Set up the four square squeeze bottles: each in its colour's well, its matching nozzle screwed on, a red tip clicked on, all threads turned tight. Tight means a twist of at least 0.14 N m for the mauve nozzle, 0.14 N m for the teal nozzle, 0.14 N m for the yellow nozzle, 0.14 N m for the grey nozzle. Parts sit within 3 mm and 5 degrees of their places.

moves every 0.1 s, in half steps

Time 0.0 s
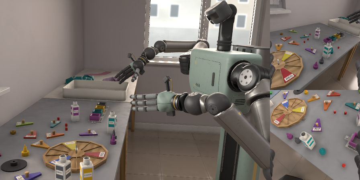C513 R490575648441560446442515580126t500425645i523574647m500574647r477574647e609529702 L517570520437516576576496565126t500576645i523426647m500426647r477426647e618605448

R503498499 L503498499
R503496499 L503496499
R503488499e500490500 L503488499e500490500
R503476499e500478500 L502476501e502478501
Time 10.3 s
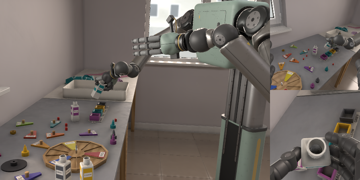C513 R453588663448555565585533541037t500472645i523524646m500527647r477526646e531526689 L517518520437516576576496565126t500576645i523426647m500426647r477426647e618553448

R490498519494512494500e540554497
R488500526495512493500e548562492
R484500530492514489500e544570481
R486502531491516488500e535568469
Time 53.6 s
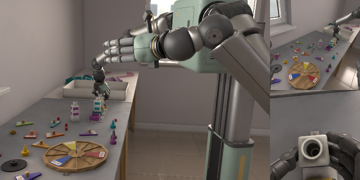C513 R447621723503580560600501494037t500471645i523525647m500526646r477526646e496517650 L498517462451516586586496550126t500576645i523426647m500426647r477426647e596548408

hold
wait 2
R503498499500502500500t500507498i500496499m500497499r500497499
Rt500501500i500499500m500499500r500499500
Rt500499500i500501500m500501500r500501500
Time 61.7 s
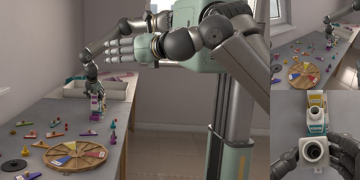C513 R443606659501579561600501497037t500471645i523526647m500526646r477526646e489502647 L498518462451516586586496550126t500576645i523426647m500426647r477426647e596548408

R504528500498506499500
R503520499
R503512499
hold
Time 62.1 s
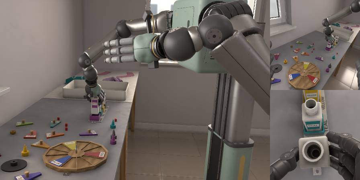C513 R444611659503580560600500494037t500471645i523526647m500526646r477526646e487505645 L498518462451516586586496550126t500576645i523426647m500426647r477426647e596548408

hold
hold
R502504501
R501512503501502503500
R502524501
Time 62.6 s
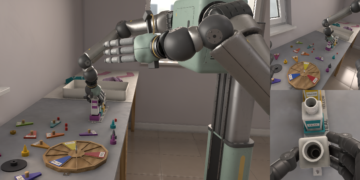C513 R444613659503580560600501494037t500471645i523526647m500526646r477526646e487506645 L498518462451516586586496550126t500576645i523426647m500426647r477426647e596548409

R504530502
R502530501
R502526501
R502518501
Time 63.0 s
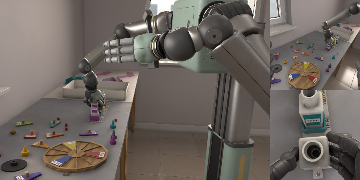C513 R444620660503580560600501494037t500471645i523526647m500526646r477526646e486510642 L498518462451516586586496550126t500576645i523426647m500426647r477426647e596548408

R502510501
R503504499
hold
hold
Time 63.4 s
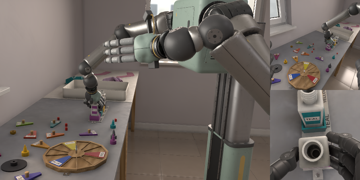C513 R444621660503580560600501494037t500471645i523526647m500526646r477526646e486511641 L498517461451516586586496550126t500576645i523426647m500426647r477426647e596548408

Rt500509498i500494499m500495499r500495499
R502500501500502500500t500503500i500498500m500498500r500498500
Rt500499500i500501500m500501500r500501500
R503500499500500500500
Rt500499500i500501500m500501500r500501500
R502500501i500501500m500501500r500501500
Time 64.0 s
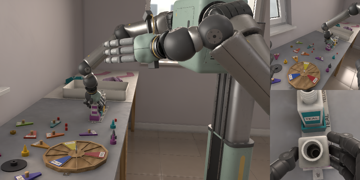C513 R444621660503580560600501493041t500469645i523527647m500528646r477528646e486511641 L498518462451516586586496550126t500576645i523426647m500426647r477426647e596548408

Rt500497500i500503500m500503500r500503500
Rt500493500i500508500m500507500r500507500
Rt500492500i500508500m500507500r500507500
Rt500495500m500506500
Rr500503500
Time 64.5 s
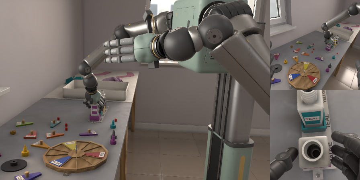C513 R444621660503580560600501493054t500463645i523535647m500534646r477534646e486511641 L498517462451516586586496550126t500576645i523426647m500426647r477426647e596548408

R503490499t500501500i500499500m500499500r500499500
R502472492t500506499i500496499m500496500r500497500
R501448482497500501500t500503500i500498500m500498500r500498500
R499420468494498499500t500505500i500498500m500498500r500498500
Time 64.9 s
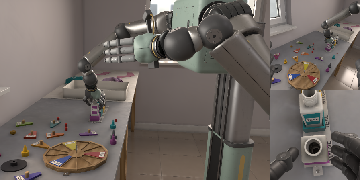C513 R444615658503580560600501493050t500466645i523533646m500533646r477533646e486508643 L498518462451516586586496550126t500576645i523426647m500426647r477426647e596548409

R496404452492496498500t500500501i500500501m500500501r500500501e494434506
R491410432488496498500t500499500m500501500r500500501e482424488
R484428412486496497500m500501500r500501500e475442475
R477450399484496496500r500500499e470458459
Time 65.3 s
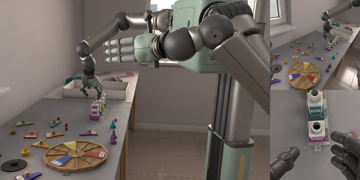C513 R441597643502585553600500497050t500466645i523533647m500533647r477533647e485493643 L498517462451516586586496550126t500576645i523426647m500426647r477426647e596548408

R474470393482494495500i500500499e463464446
R471486389481492497500e464480444
R471496389481492497500e468496446
R471506389479492498500m500499500
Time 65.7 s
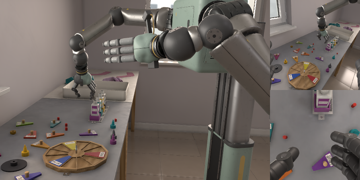C513 R434593618502591541600497503051t500465645i523533646m500534647r477533646e477488632 L498517461451516586586496550126t500576645i523426647m500426647r477426647e597548409

R470512391479492498500
R468516390479492498500
R468520390478492499500
R469522393479492500500
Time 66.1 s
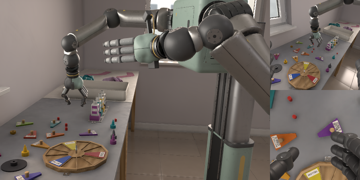C513 R427597593501597525599496509050t500465645i523533646m500533647r477533646e471492620 L498518461451516586586496550126t500576645i523426647m500426647r477426647e597548409

R469522393479492500500
R469522393479492500500
R470522391481492501500e482520424
R468522390483492502500
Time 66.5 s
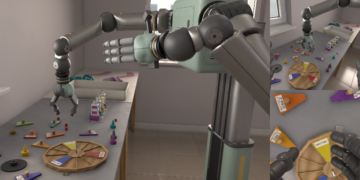C513 R419602569501599511599498516050t500465645i523533646m500533647r477533646e467497605 L498518461451516586586496550126t500576645i523426647m500426647r477426647e597548409

R467520396483494502500
R474520409486496501500
R481516426490496501500
R485508451495496502500
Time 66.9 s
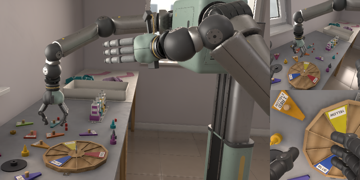C513 R413607547500600501598500520050t500465645i523533646m500533647r477533646e466503588 L498518461451516586586496550126t500576645i523426647m500426647r477426647e596548409

R493504476
R499500493497500501500
hold
hold
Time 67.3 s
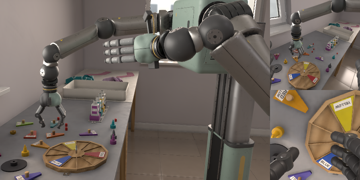C513 R412608544500600500598500520050t500465645i523533646m500533647r477533646e466504585 L498518461451516586586496550126t500576645i523426647m500426647r477426647e596548409

hold
hold
hold
R503498504
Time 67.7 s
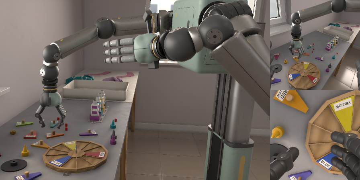C513 R412608544500600500598501520050t500465645i523533646m500533647r477533646e466504585 L498518461451516586586496550126t500576645i523426647m500426647r477426647e597548409

hold
hold
hold
hold
B502500500
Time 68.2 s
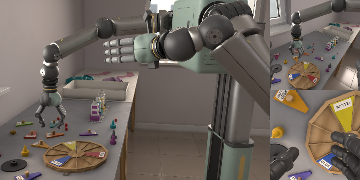C513 R412608544499600500598501520050t500465645i523533646m500533647r477533646e466504585 L498518461451516586586496550126t500576645i523426647m500426647r477426647e597548409

B510501500
B523502500
B534503500
B541503500
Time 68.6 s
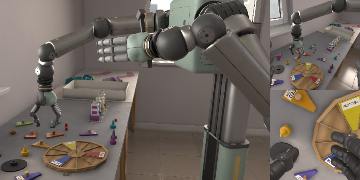C513 R407607543499600500598501520050t500465645i523533646m500533647r477533646e458504582 L494517460451516585586497550126t500576645i523426647m500426647r477426647e588548406

B544503500
B541503500
B534502500
R511492506 B521502500
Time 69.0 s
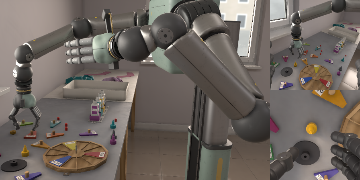C513 R385609537500600500598500520050t500465645i523533646m500533647r477533646e440504579 L471518454451516586586496550126t500576645i523426647m500426647r477426647e571548402

B509501500
hold
hold
hold
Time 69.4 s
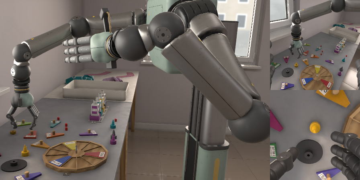C513 R384607537499600500598501520050t500465645i523533646m500533647r477533646e438503579 L472517454451516586586496550126t500576645i523426647m500426647r477426647e569548401

hold
hold
hold
hold
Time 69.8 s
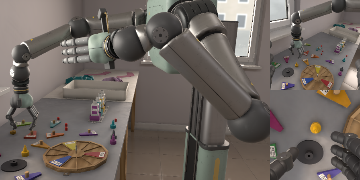C513 R383608536500600500598500520050t500465645i523533646m500533647r477533646e438504577 L470518453451516586586496550126t500576645i523426647m500426647r477426647e568548401

hold
hold
hold
R502508501e502512492 L499508502e497506496
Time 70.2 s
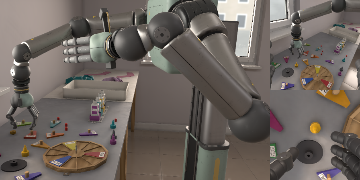C513 R384608537499600500598501520050t500465645i523533646m500533647r477533646e438504578 L471518454451516586586496550126t500576645i523426647m500426647r477426647e569548401

R502526501e501528494 L501524503e497524496
R503540504e501542494 L503538504e496538498
R503542504e501546494 L503542504e498542499
R501536503e500542496 L503538504e497538496
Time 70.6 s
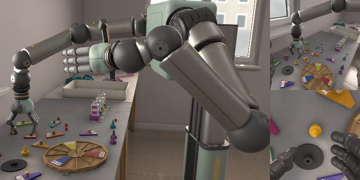C513 R384616537500600500598500520050t500465645i523533646m500533647r477533646e438511577 L470525454451516586586496550126t500576645i523426647m500426647r477426647e569555401

R504524502e500532496 L504524502e496528495
R504508502 L504508502
hold
hold
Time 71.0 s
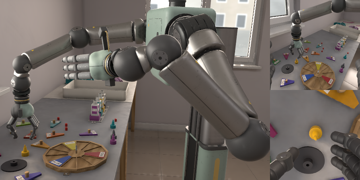C513 R384619536499600500598501520050t500465645i523533646m500533647r477533646e438515578 L470529454451516586586496550126t500576645i523426647m500426647r477426647e569559401

R503500504
hold
R503504504t500502500i500498500m500498500r500498500
R503522504i500499500m500499500r500499500
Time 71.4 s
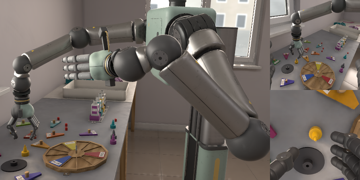C513 R384620537499600500598501520049t500466645i523532646m500532647r477533646e438515578 L470529454451516586586496550126t500576645i523426647m500426647r477426647e569559401

R503540504t500514497i500493499m500493499r500493499
R505556503t500502500i500499500m500498500r500499500
R503560504t500507499i500496500m500496499r500496500
R503556504t500497501i500500501m500501500r500500501
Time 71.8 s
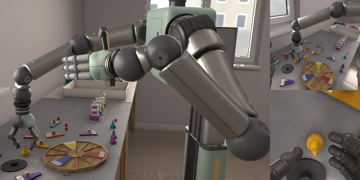C513 R384632537500600500598500520039t500472644i523529646m500528646r477529646e440523573 L470529454451516586586496550126t500576645i523426647m500426647r477426647e569559401

R502542501
R504526502
R503514504502500501500 L503498504
hold
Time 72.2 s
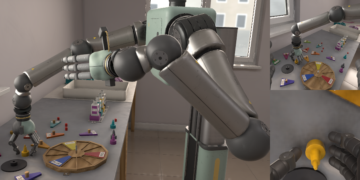C513 R384638537500600500598500520042t500470645i523529647m500529646r477529647e442529568 L470529454451516586586496550126t500576645i523426647m500426647r477426647e569559401

R504500502
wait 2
R503498504t500502500i500497500m500498500r500497500
Rt500505500i500494500m500495500r500494500
R504500502t500509500i500491500m500491500r500491500
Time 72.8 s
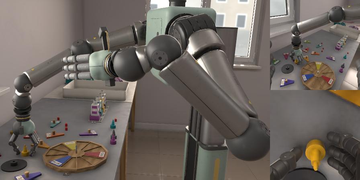C513 R384638537500600501598500520037t500472645i523526647m500527646r477526647e442529568 L470529454451516586586496550126t500576645i523426647m500426647r477426647e569559401

Rt500507500i500495500m500490500r500495500
Ri500495500m500496500r500495500
Rt500502500i500499500m500499500r500499500
Rt500518493i500491497m500492497r500491497
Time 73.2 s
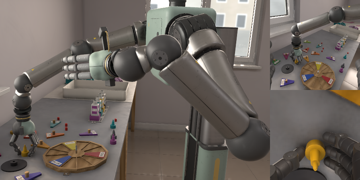C513 R384638537500600501598500520029t500476645i523521647m500523647r477521647e442529567 L470529454451516586586496550126t500576645i523426647m500426647r477426647e569559401

Rt500532484i500483494m500483494r500483494
Rt500537478i500480492m500477491r500480492
Rt500530483i500486494m500473490r500486494
R504492502t500523488i500492498m500465488r500493498
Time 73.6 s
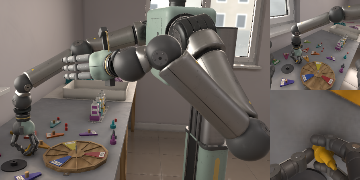C513 R384638537500600501598500520024t500492638i523502639m500533648r477502639e442529567 L470529454451516586586496550126t500576645i523426647m500426647r477426647e569559401

R505474503t500514494i500500501m500469491r500503503
R503454506500496500500t500508498i500504503m500470492r500503503
R505432512498486499500t500504500i500507503m500473493r500505502
R512420525498476499500t500499501i500508503m500476494r500506502
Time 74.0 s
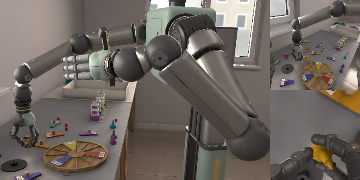C513 R384627538500600500596500527025t500489642i523505642m500532649r477504642e439522575 L470529454451516586586496550126t500576645i523426647m500426647r477426647e569559401

R516418547500466500500t500497502i500508503m500480495r500508503
R523426571500458500500t500496501i500508503m500483496r500508503
R527436589498452499500t500498501i500507503m500487497r500507503
R530450600499446497500m500490498r500504501
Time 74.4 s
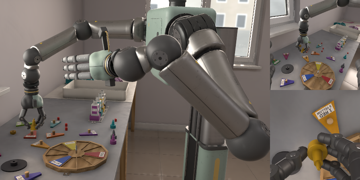C513 R389612554499600500582501558027t500480645i523514645m500525647r477512645e439507596 L470529454451516586586496550126t500576645i523426647m500426647r477426647e569559401

R532460606499442497500t500502499m500489497r500504501
R533466607498442499500t500504499m500489497e529452586
R534472609500442500500i500500499e535460587
R534476609500440500500t500508497i500498499m500489497r500499500e541486588
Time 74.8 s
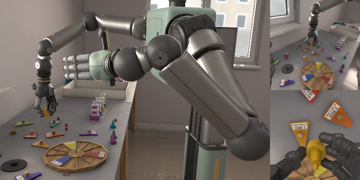C513 R396605578499600500549500587027t500478645i523515646m500523647r477515645e446497617 L470529454451516586586496550126t500576645i523426647m500426647r477426647e569559401

R534478609500442500500t500511496i500497498m500488496r500498499e547500586
R533478611500444500500t500512496i500497499r500497499e554504586
R532478610498446499500t500513496i500497499m500487496r500497499e555496575
R530480605500452500500t500513495i500497499m500485495r500497499e553502565
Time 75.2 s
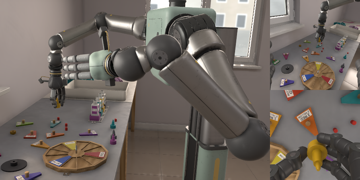C513 R403600602499600499509501600026t500481645i523512644m500524647r477512644e458496637 L470529454451516586586496550126t500576645i523426647m500426647r477426647e568559401

R526482591500462500500t500511496i500498500r500498500e551506557
R522486573500472500500t500509497i500499500m500486496r500499500
R515488551500482500500t500508498i500501501m500487497
R510492528500492500500t500507498i500502501m500488497r500501500
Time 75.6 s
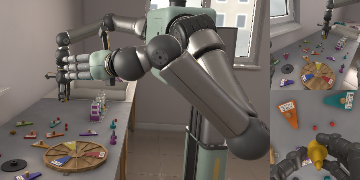C513 R407598616499600499491501600026t500481644i523511644m500525647r477511644e468497647 L470529454451516586586496550126t500576645i523426647m500426647r477426647e568559401

Rt500505499r500502501
R502498501503498499500t500503499i500503501m500489497r500503501
Rm500490498r500503501
R503498499500500500500t500502499i500503501m500491498r500503501
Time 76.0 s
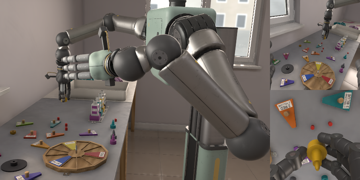C513 R407597617500600500489500599027t500479645i523513645m500524647r477514645e469497647 L470529454451516586586496550126t500576645i523426647m500426647r477426647e568559401

B500499500
Rt500505498i500501500m500490497r500501500 B496494500
Rt500508498i500499500m500489497r500499500 B491487500
Rt500510497i500497499m500488497r500497499 B485478500
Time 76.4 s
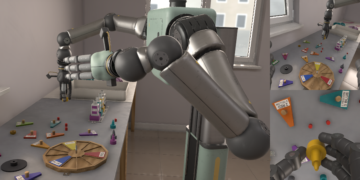C513 R409597621500600500489500599027t500479645i523514646m500523647r477515646e470497651 L472529457451516586586496550126t500576645i523426647m500426647r477426647e570559404

Rt500512496m500487496r500496499 B479470500
Rt500510497m500489497r500498499 B474463500
Rt500508498m500489497 B470457500
Rt500505498i500501500m500490497r500501500 B466452500
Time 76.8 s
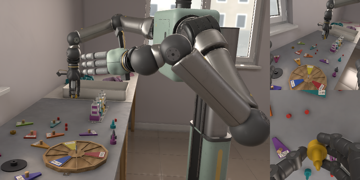C513 R418597641500600500490500599026t500480645i523512645m500524647r477512645e479497668 L481529477451516586586496550126t500576645i523426647m500426647r477426647e578559422

Rt500504499i500502501r500502501 B464449500
Rt500503499m500491498r500503501 B463447500
Rr500502501 B463446501
Rt500504499 B463446501
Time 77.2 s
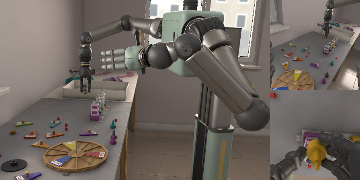C513 R430597667500600500489500599027t500479645i523514646m500524647r477514646e490497694 L493529504451516585586496550126t500576645i523426647m500426647r477426647e589559447

Rt500505499m500490497 B463447500
B465450500
Rt500505499m500492498 B468454500
Ri500501500 B472459500
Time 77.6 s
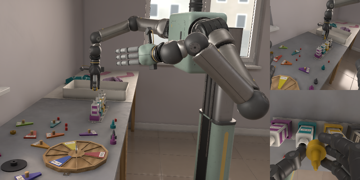C513 R441598692500600499489501599027t500478646i523514646m500523647r477515646e501497719 L504528529451516585586496551126t500576645i523426647m500426647r477426647e600559472

Rt500504498r500501500 B475465500
Rm500493498 B481473500
Rt500504499i500501500 B486480500
Rt500506499m500491498 B492488500
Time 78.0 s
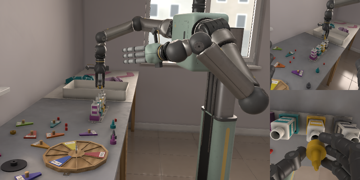C513 R446598704500600499489501599027t500478645i523515646m500523647r477515646e507497733 L509528541451516585586496551126t500576645i523426647m500426647r477426647e607559486

Rt500509497i500498499m500489497r500498499
Rt500513496i500496499m500488497r500496499
Rt500511496i500497499
Rt500509497m500489497r500498500
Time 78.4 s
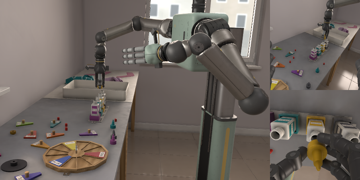C513 R446597703500600500489500599026t500480645i523512645m500524648r477512645e507497734 L509529540451516585586496551126t500576645i523426647m500426647r477426647e607559487

Rt500506498i500501500m500490497r500501500
Rt500504499i500502501r500502501
Rt500502500i500503501m500491498r500503501
Rm500492498
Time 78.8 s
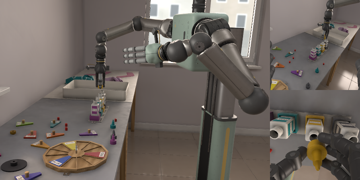C513 R446597704500600500489500599027t500479645i523514646m500524647r477514646e508497734 L509529541451516585586496550126t500576645i523426647m500426647r477426647e607559488

Rt500502499
Ri500502500m500493498r500502500
R503502499t500502499
R503512495t500503499m500493498
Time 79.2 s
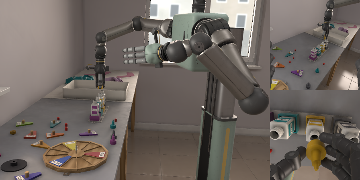C513 R446598704500600500489500599028t500478645i523516646m500523647r477516646e507497734 L509529540451516585586496550126t500576645i523426647m500426647r477426647e607559488

R502520492t500507498i500499500m500491498r500499500
R501518494502502501500t500511496i500496499m500489497r500496499
R501514498t500516494i500494498m500487496r500494498
R503516499t500514495
